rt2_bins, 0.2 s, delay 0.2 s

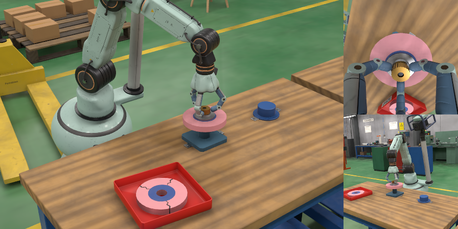R 418 175 961, 0 0 -100, 100 2 0, 40, tips 0 -29 132, 24 14 132, -24 14 133. Base. Camera 1614 -777 1786, -72 49 -48, 57 82 -2

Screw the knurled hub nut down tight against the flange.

0 128 128 128 128 128 105 219 128 129 126 125 126 125 132 126 125 128 128 128
